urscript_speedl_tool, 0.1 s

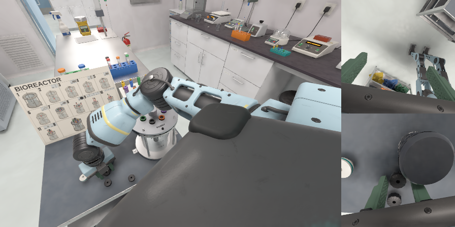R -275 606 243, 0 100 0, 69 0 72, 39. L -442 234 -242, 0 100 0, 65 0 76, 110. Base. Head -49 45. Camera 620, 0 71 70, 100 0 0

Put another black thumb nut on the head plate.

speedl(in_tool([0.000, 0.000, 0.000, 0.00, 0.00, 0.00]), a=5) # right
rq_move(218) # right
speedl(in_tool([0.000, 0.000, 0.000, 0.00, 0.00, 0.00]), a=5) # left
rq_move(0) # left
set_base([0.000, 0.000, 0.00])
set_head([0.00, 0.00])
